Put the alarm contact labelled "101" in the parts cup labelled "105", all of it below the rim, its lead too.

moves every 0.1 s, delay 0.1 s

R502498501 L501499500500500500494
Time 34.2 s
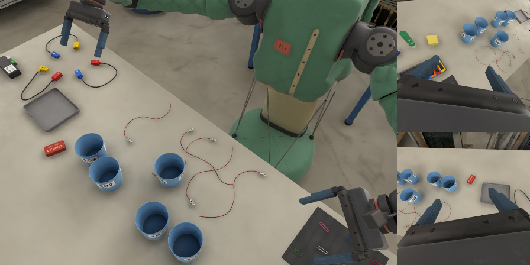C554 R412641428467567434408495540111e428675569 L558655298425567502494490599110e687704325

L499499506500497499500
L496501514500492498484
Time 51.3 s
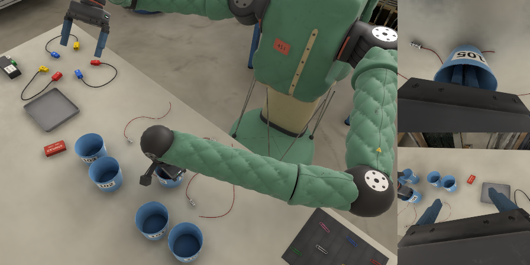C554 R412641428468567434408495540111e427675568 L480706358510599509431500573008e598655322

hold
L502499501500500500514
hold
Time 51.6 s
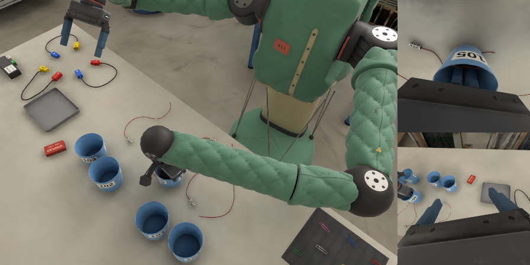C554 R413641428468567434408495540111e427675568 L480707358510599509431500573008e598655322

hold
L501498500
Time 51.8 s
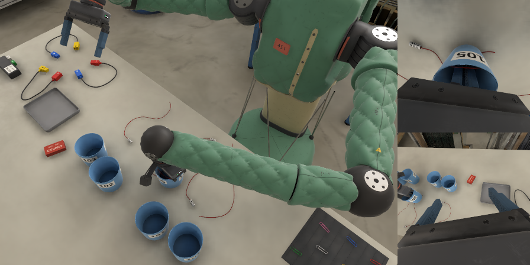C554 R412641428468567434408495540111e427675568 L480707358510599509431500573009e598655322

L501497500
L500488499
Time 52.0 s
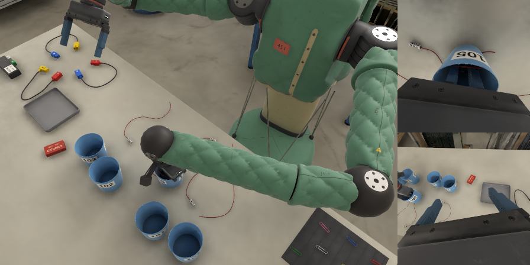C554 R412641428468567434408495540111e427675568 L480707358510599509431500573022e598655322

L499476498
L498463497
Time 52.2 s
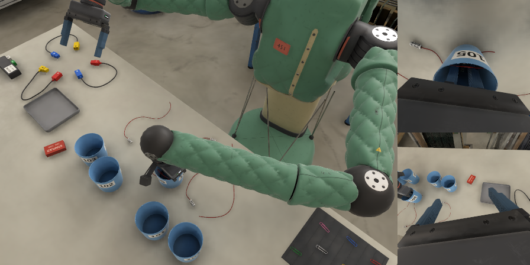C554 R412641428468567434408495540111e427675568 L480705358510599509431500573022e598655322

L498455497
L500454499496500504500
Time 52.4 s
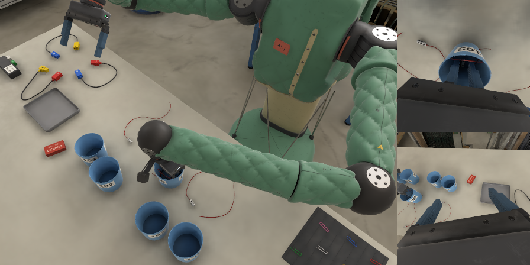C554 R412641428468567434408495540111e427675568 L480698357510599510431500573022e598651323

L503457502493500508500
L507467505490500510500
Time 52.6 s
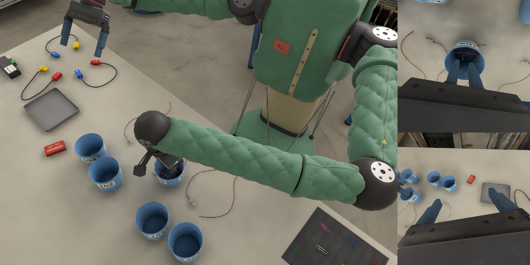C554 R412641428468567434408495540111e427675568 L479688357507599507431500573022e598646323

L509473507489500511500
L509477509489500512500
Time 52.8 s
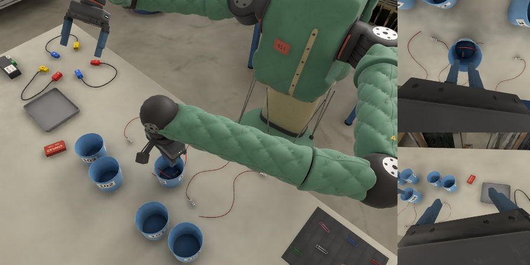C554 R412641428468567434408495540111e427675568 L480683357502600503431500573022e601641322

L508478508489500512500
L508478508488500512500
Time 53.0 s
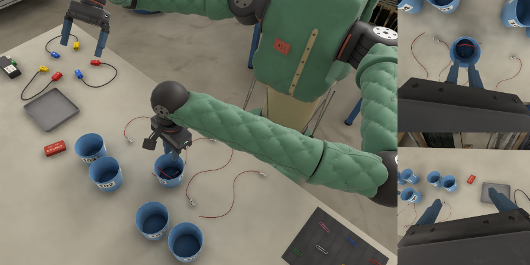C554 R413641428468567434408495540111e427675568 L482677359492599492431500573022e605637321

L509478507489499512500
L508482506492500509500e508488500
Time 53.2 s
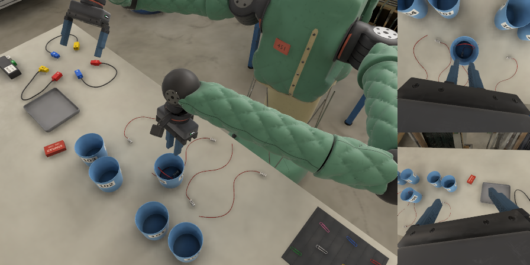C554 R412641428468567434408495540111e427675568 L483672361483597483431500573022e608634320

L506487504494500506500
L503493502496500504500
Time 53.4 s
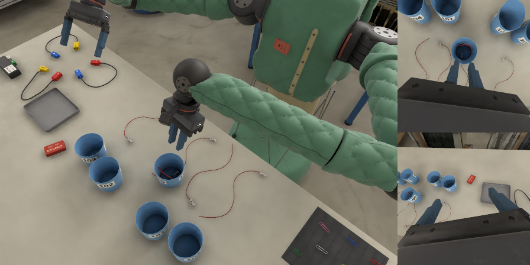C554 R413641428468567434408495540111e427675568 L485668362476594477431500572022e611631320

L502497501
L501498500500500500500
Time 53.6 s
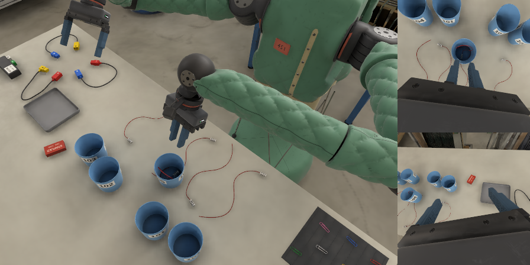C554 R413641428468567434408495540111e427675568 L485667363473593474431500572022e612629320

hold
hold
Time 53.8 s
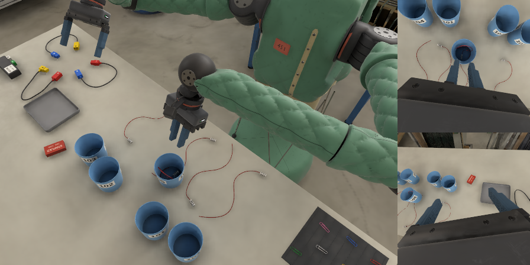C554 R412641428468567434408495540111e427675568 L485667363473593474431500572022e612629320

hold
hold
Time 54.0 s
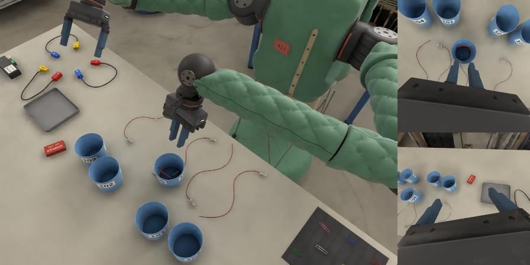C554 R412641428468567434408495540111e427675568 L485667363473593474431500572022e612629320

L502499500
hold
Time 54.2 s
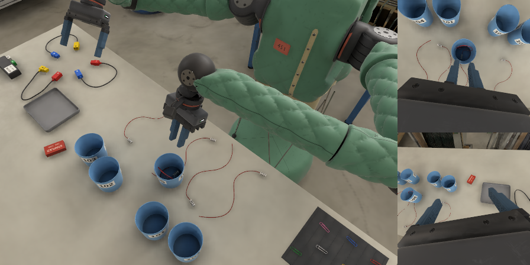C554 R413641428468567434408495540111e427675568 L485667363473593474431500572022e612629320

hold
hold
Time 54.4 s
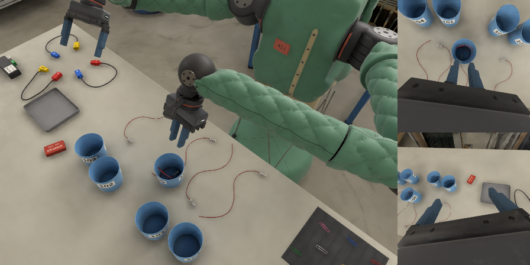C554 R412641428468567434408495540111e427675568 L485667363473593474431500572022e612629320

hold
hold
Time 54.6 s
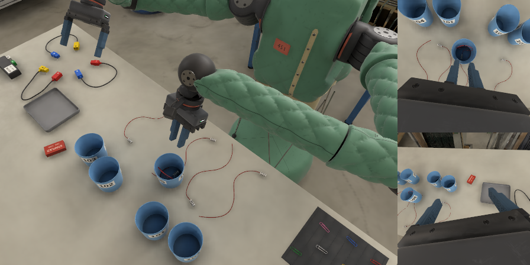C554 R412641428468567434408495540111e427675568 L485667363473593474431500572022e612629320

done
